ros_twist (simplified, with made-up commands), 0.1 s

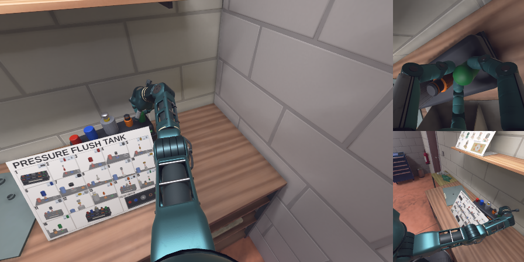R 754 268 178, 28 42 -86, -46 -73 -51, 26, tips 0 -15 148, 21 12 151, -21 12 151. Base. Camera 111 0 691, 71 0 -70, 0 -100 0

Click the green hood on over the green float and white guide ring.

twist: {linear: {x: 0.000, y: 0.000, z: 0.000}, angular: {x: 0.00, y: 0.00, z: 0.00}}
gripper: {position: 0.008}
thumb: {thumb_x: 0.000, thumb_y: 0.040, thumb_z: -0.025}
index: {index_x: -0.042, index_y: -0.021, index_z: -0.052}
middle: {middle_x: 0.042, middle_y: -0.021, middle_z: -0.052}
cmd_vel: {linear: {x: 0.000, y: 0.000}, angular: {z: 0.00}}
